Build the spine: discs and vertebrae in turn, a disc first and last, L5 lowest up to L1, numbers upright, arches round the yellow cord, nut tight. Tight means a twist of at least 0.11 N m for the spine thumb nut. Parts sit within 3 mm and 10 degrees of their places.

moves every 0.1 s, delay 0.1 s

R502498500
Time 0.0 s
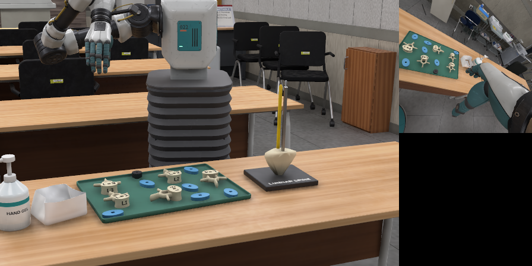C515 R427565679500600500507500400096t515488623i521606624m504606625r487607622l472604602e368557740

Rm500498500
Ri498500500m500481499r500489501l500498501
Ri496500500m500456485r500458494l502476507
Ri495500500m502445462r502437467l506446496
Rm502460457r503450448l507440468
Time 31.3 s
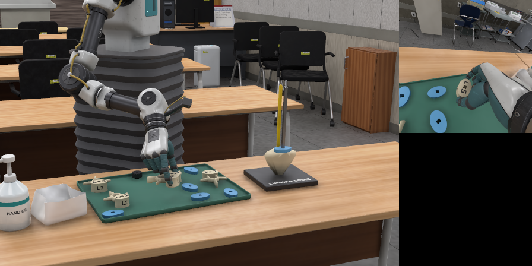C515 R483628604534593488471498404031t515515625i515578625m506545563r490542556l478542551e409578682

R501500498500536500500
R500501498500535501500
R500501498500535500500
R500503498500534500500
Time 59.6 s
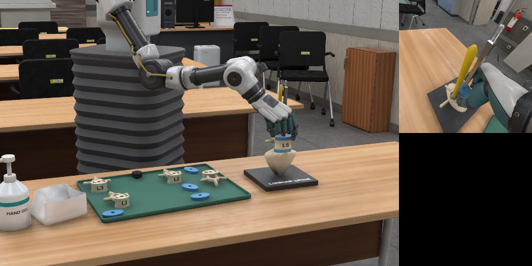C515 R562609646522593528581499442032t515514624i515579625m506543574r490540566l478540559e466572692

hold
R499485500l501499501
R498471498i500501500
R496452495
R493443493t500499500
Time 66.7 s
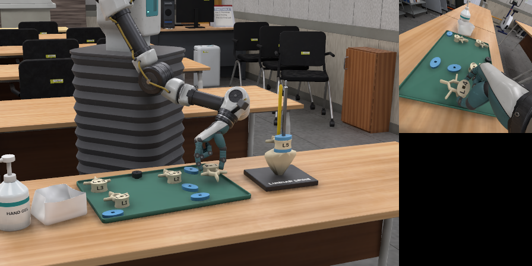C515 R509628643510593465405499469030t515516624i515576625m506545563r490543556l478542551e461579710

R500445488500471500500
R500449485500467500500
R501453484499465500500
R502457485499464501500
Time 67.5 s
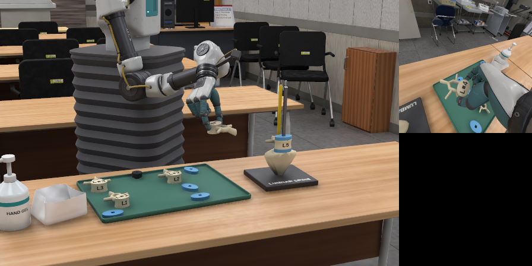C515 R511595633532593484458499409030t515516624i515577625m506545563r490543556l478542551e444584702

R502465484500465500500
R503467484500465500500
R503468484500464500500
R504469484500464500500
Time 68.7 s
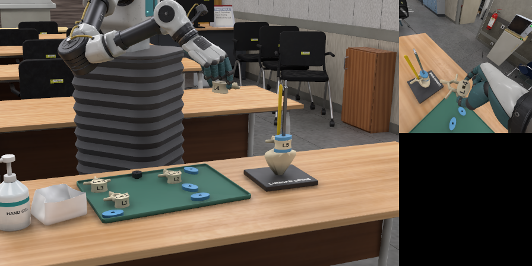C515 R515564616522594528581499441030t515516624i515577625m506545563r490543556l478542551e418548648

R505483484500466500500
R505485485500466499500
R505488487500466499500
R504491489500470500500
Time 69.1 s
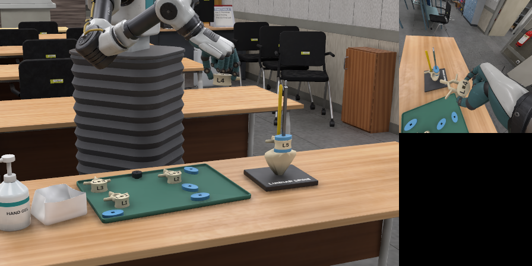C515 R516559609508593535598499480030t515516624i515577625m506545563r490543556l478542551e437543646

R504494493499476500500
R502496496499484500500
R500497499499492500500
hold
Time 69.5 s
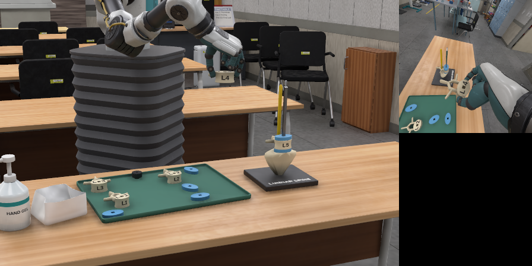C515 R518557606499593536600498509030t515516624i515577625m506545563r490543556l478542551e451536647

hold
R499499502
B501500501
B505504510
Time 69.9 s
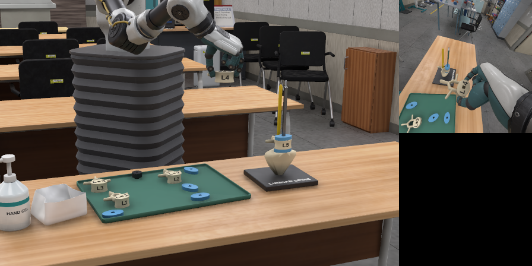C515 R518557606498593536599498510030t515516624i515577625m506545563r490543556l478542551e451536647

B513510527
B522517546
B528522559
B531525564
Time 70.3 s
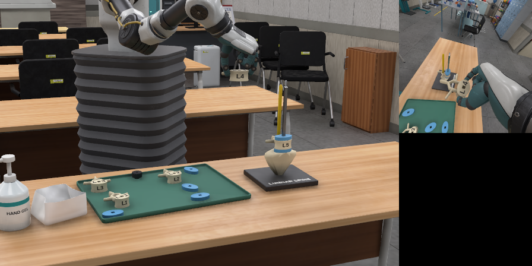C515 R537557616496593535598498518030t515516624i515577625m506545563r490543556l478542551e473536652

B530524562
B525519552
B515512534
B506505514
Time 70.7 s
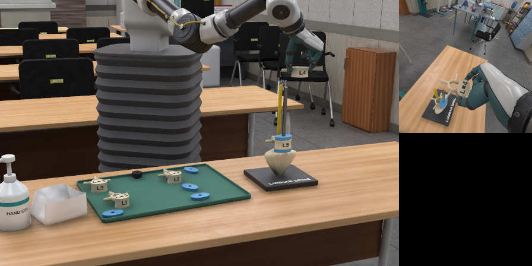C515 R577558639488593534594499534030t515516624i515577625m506545563r490543556l478542551e501536661

hold
hold
hold
hold
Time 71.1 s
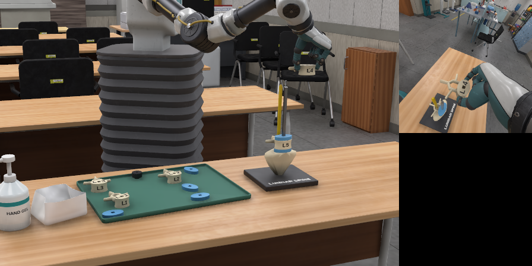C515 R575557639489593534594498535030t515516624i515577625m506545563r490543556l478542551e501536661

hold
hold
hold
hold
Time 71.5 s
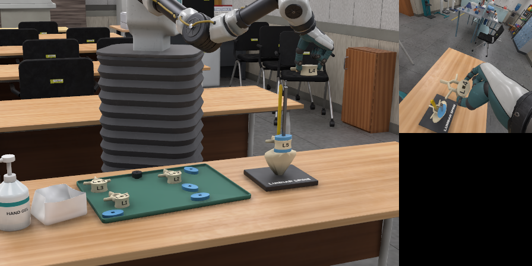C515 R578557640489593534594499535030t515516624i515577625m506545563r490543556l478542551e502536662

hold
hold
R499498502
R494499504
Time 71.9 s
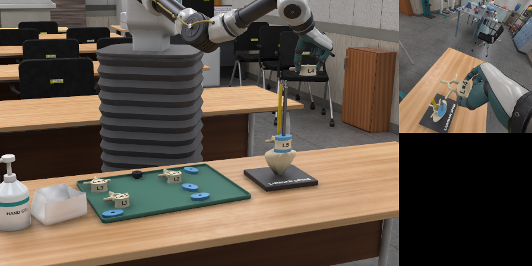C515 R577557640489593534594498535030t515516624i515577625m506545563r490543556l478542551e502536661

R488499506
R480501508500501500500
R474502511501501500500
R471503513t500512499i502487498
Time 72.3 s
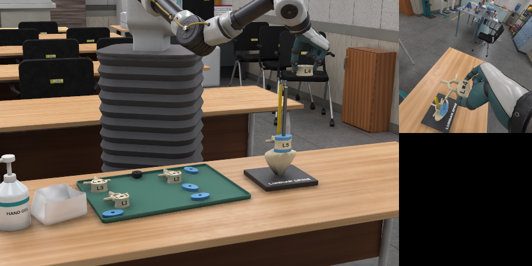C515 R573558641489593534594499535030t515516624i515577625m506545563r490543556l478542551e492540658

R473503513502501500500
R479503511
R487504508
R494504505
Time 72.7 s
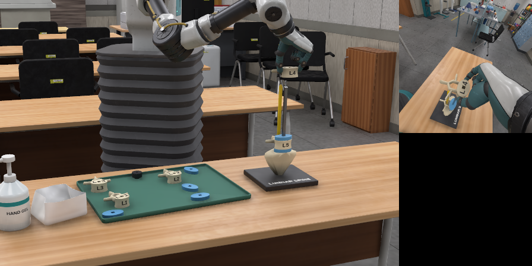C515 R563560645489593535594498533030t514515624i515576625m506545563r490543556l478542551e478541652

R498505502
R499505501
R499506501
R499507501
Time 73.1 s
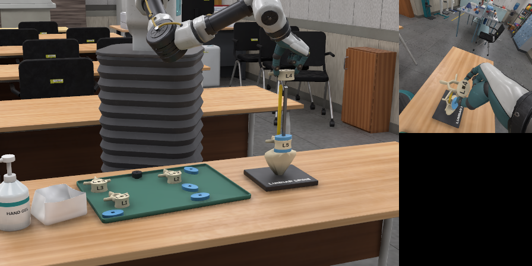C515 R563562645489593536594498533030t514515624i515576625m506545563r490543556l478542551e477542652

R499508501t502513498i501488498
R499509501
R499509502
R499508502
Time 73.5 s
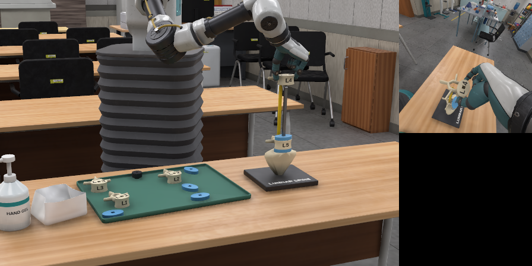C515 R563566645489593536594498533030t515516624i515576625m506545563r490543556l478542551e477543653

R499507501
R499504501
hold
hold
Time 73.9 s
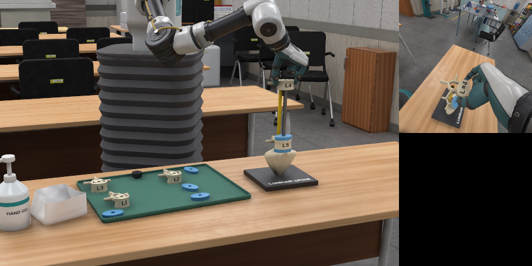C515 R563569645489593536594498533030t515516624i515576625m506545563r490543556l478542551e476544653

hold
hold
hold
R499498502
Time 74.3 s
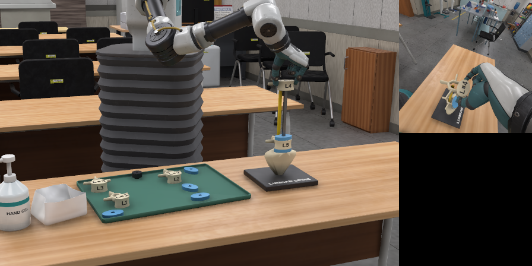C515 R563569645489593536594498533030t515516624i515576625m506545563r490543556l478542551e476544653

hold
hold
R499512502
R499527502
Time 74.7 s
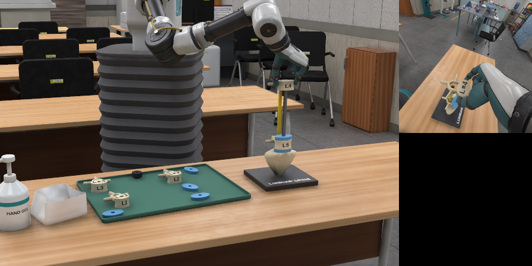C515 R563570645489593536594498533030t515516624i515576625m506545563r490543556l478542551e476544653

R499542502
R499545502
R499547502
R499547502
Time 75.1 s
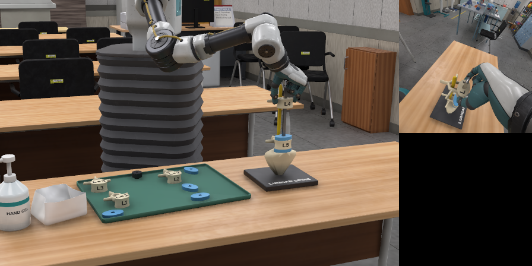C515 R563586645489593536594498533030t515516624i515577625m506545563r490543556l478542551e476550657

R499543502
R499537502
R499526502
R499517502t502510499i501490499
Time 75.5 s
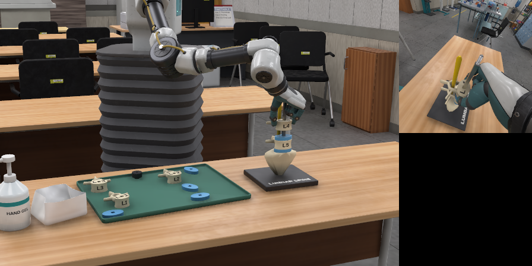C515 R563601645489593536594498533030t515516624i515577625m506545563r490543556l478542551e479555661

R499507502t500503500i500497500
R499502502t500499500i500501500
Rt500497500i500503500
Rt500495500i500505500
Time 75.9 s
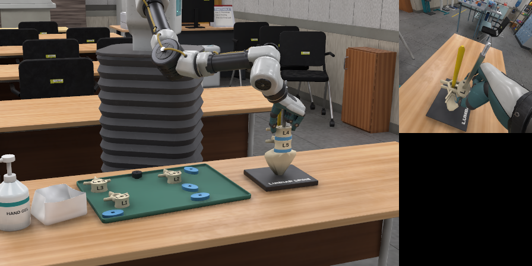C515 R562603646489593536594498533033t514514624i515579625m506545563r490543556l478542551e479556662

R499498501t500493500i500507500m500499505r500498503l500498504
Rt500495500i500505500m500498507r500499503l500499503
Rt501498500m500499508r500498506l501498505
Rm500500506r500499503l501499503
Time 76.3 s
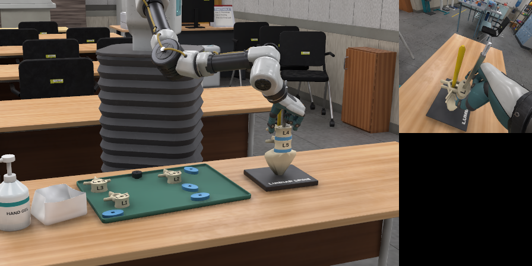C515 R562603646489593536594498533041t514508624i515585626m506543570r490542560l478540554e479556662

Rm500501504
Rr500500502l500500502
Rm500500501
Rm500500501r500500502
Rr500500502l500500502
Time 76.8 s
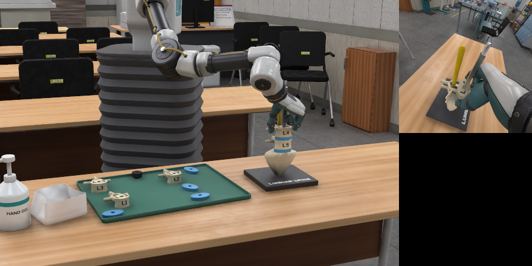C515 R562603646489593536594498533041t515508624i515585626m506543574r490541564l478539558e479556662

R500492501t500503500i501497500r500499502l501500502
R500480499t500507500i501493500m500500498r500499500l501500500
R501465497t500502500i500498500m500500499r500500501l501500501
R501452493t500499500i500502500m500500501r500500501
R503442490t500498500i500503500m500500501l500500501
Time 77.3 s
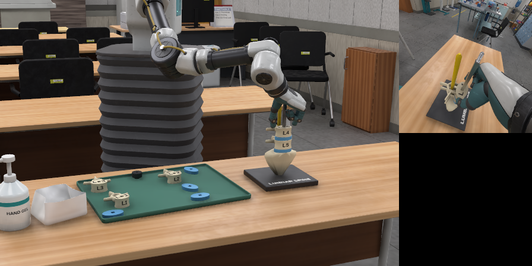C515 R563596644489593536594498533035t515512624i515581626m506544573r490540565l479539559e479552659

R504432487i500501500
R505426486
R504424486i500499500
R495435491500495501500t500503500i500497500
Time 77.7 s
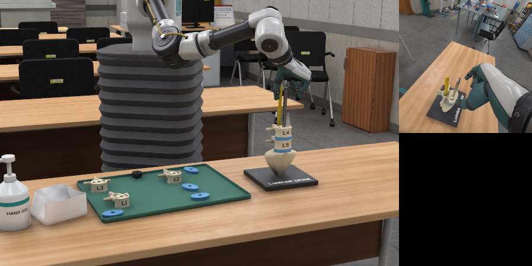C515 R565571639489593536594498533038t515511624i515583626m506544574r490540566l479539560e484542655

R481455500500486500500t500508500i500493500m500500498r500500498l500500498
R463482510500477500500t500502500i500498500m500499500r500500501l500500499
R450504517500471500500t500499500i500501500m500500501r500500501l501500500
R441520521499468500500l500500501
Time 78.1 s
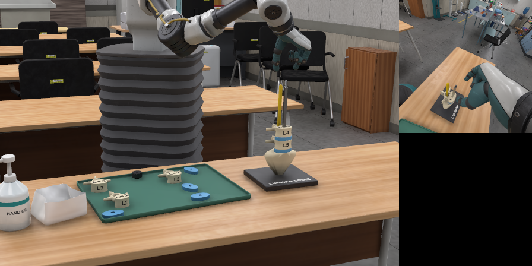C515 R557557639483593533586498551031t515515625i515579626m506543573r490540566l479539559e481537651

R438531524500468500500l500500501
R438537525500469500500t500501500i500499500
R440541525500471500500t500501500i500499500
R442544525500474500500t500504500i500497500m500500499r500500499
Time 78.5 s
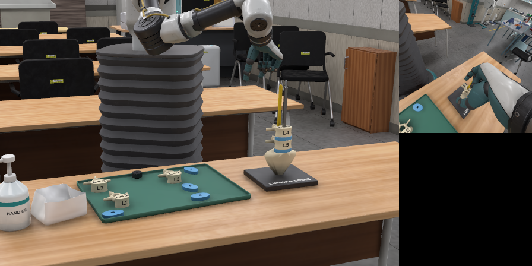C515 R534569646472593522560499580033t515513625i515580626m506544575r490540566l478539560e462533646

R443547525500476500500t500501500i500499500m500500499r499500500
R446550524501478500500t500503500i500497500r500500499
R449553523501480500500t499500500i499500500m500500501r500500501
R453556522501482500500m500500501r501500500
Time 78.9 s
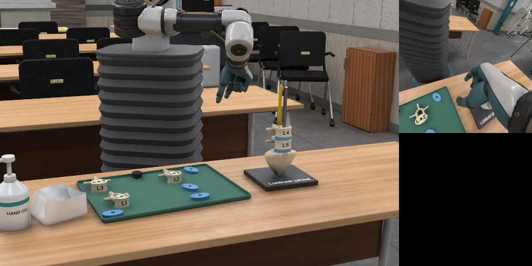C515 R513587654467593513533499595030t515516625i515578626m506544574r490540566l478539560e450522643

R457559520500484500500i500501500
R464562517500487500500t500501500i500499500
R472564514500490500500t500501500r499500500
R481558510499494500500i500499500
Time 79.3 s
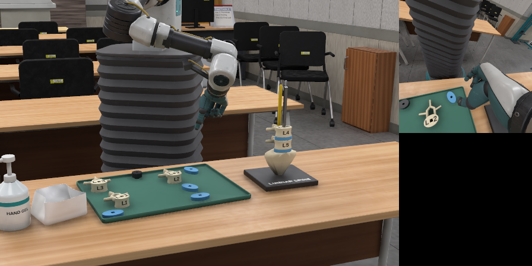C515 R498610659465593507514498599030t515516625i515578626m506544575r491540566l479539560e444537649

R490546506499497500500
R496529502
R500514501
hold
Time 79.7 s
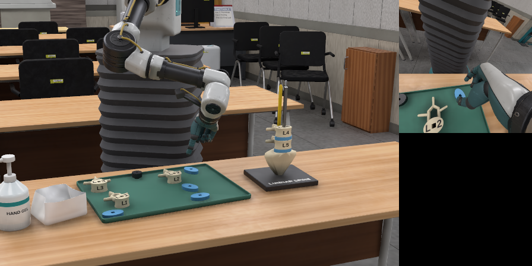C515 R494626661465593505510498599029t515516625i515577626m506544575r490540566l478539560e443552657

hold
R500498501
hold
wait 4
R503501511503501500500
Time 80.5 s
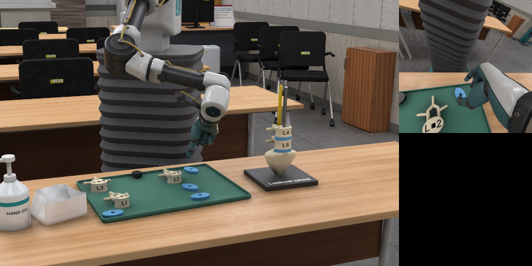C515 R494626661465593505510499600029t515516625i515577626m506544575r490540566l478539560e443552657

R504505520506502499500
R505513522508504499500
R503518515507504499500
R502521508
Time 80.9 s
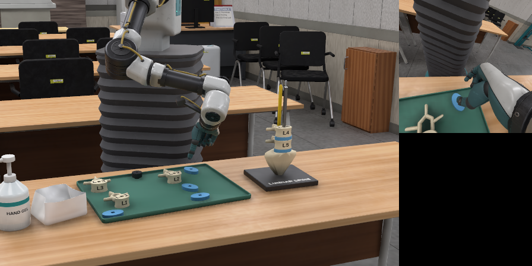C515 R495631668466593514514490599029t515516625i515577626m506544575r490540566l478539560e444558662

R500519503
R500514501
R500509500
hold
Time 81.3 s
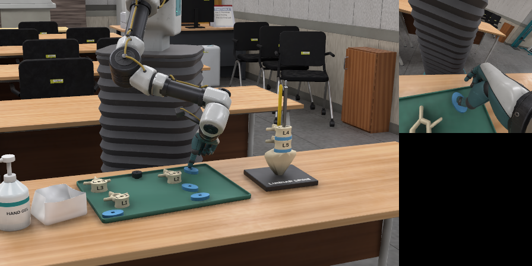C515 R495637668466593516514489598029t515516625i515577626m506544575r490540566l478539560e446563666

R500500498
R498499495t500499500
R496499491
R496499490t499498500
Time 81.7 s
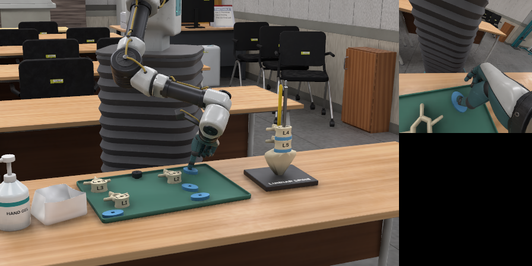C515 R495637667466593515514489598028t515517624i515577626m506544575r490540566l478539560e446563666

R496499490t499498500
R497499492
R497498494t499498500
R499493497
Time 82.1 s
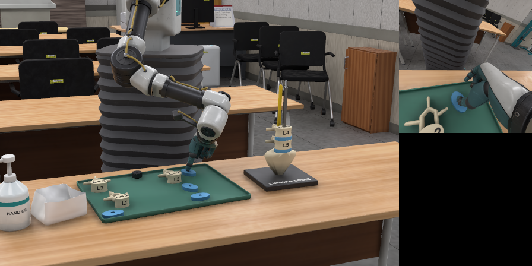C515 R493637663466593515514489598029t515517624i515577626m506544575r490540566l478539560e447562664

R499486498t499498500
R500476497497498501500t500499500
R500470493494497501500t500501500
R500473487492496501500
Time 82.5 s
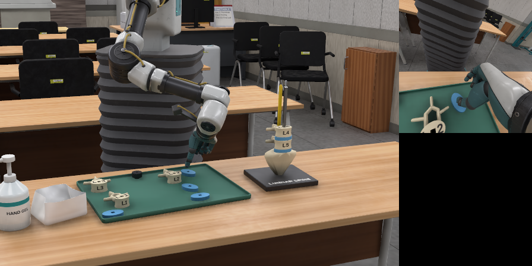C515 R493631661465593512512492599030t515515624i515577626m506544575r490540566l478539560e444556660

R499482483494497501500
R500492487496498501500
hold
hold
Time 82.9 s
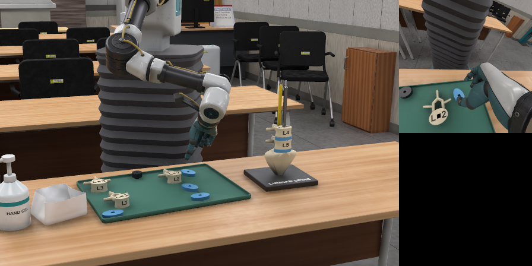C515 R493626656464593505509499600029t515516624i515577626m506544575r490540566l478539560e444552657

hold
R499512499500499500500
R499526497
R499533498
R500529500
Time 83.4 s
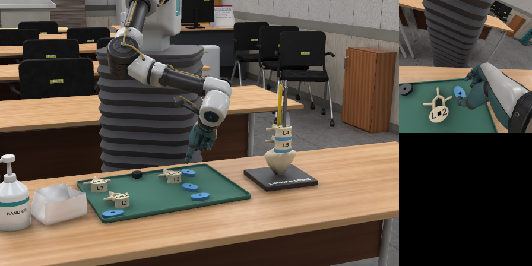C515 R493633655464593505509498600029t515516624i515577626m506544575r490540566l478539560e447559662

R500520501
R500513502
R500506501
hold
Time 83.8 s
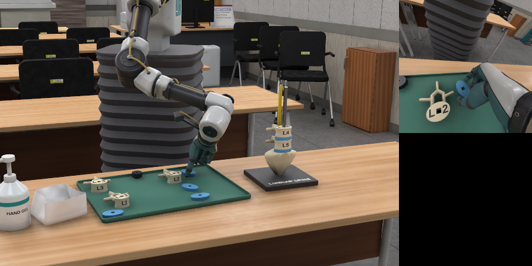C515 R493640655464593505509498600029t515516624i515577626m506544575r490540566l478539560e450564666

hold
Rt499506500i500493500
Rt500501500i501497500
Rt500506499i501494499m500500498r500500498l501500498
